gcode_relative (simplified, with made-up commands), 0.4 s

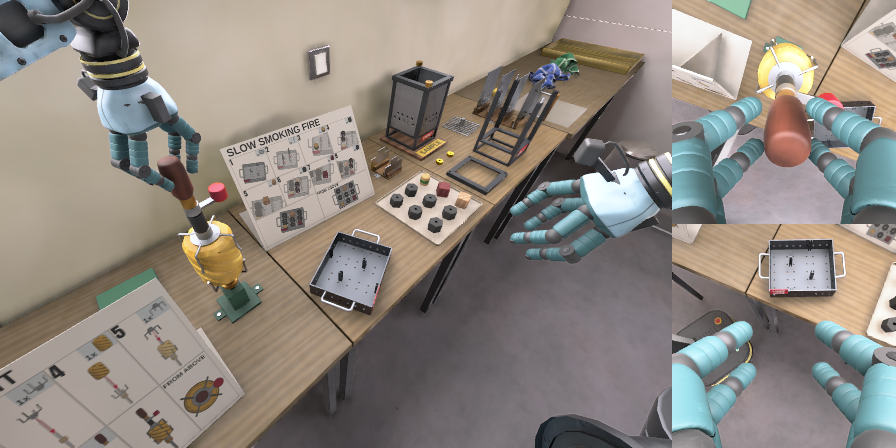R 347 -364 369, 34 48 -81, 82 -58 0, 45, tips 19 -31 131, 19 31 131, -19 31 131, -19 -31 131. L 540 154 423, 0 0 -100, 79 -61 0, 31, tips 18 24 131, 19 -24 131, -19 -24 131, -19 24 131. Base. Head -13 47. Camera 131 -19 689, 67 -15 -73, -22 -98 0

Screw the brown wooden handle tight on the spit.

T2 G91 G1 X-0.8 Y0.2 Z0.4 A0.1 B0.1 C2.5 S21.6
T2 M100 (thumb) 0.0 -5.2 -2.0
T2 M100 (index) 0.0 8.3 -2.1
T2 M100 (middle) 0.0 6.7 -2.4
T2 M100 (ring) 0.0 -8.0 -1.8
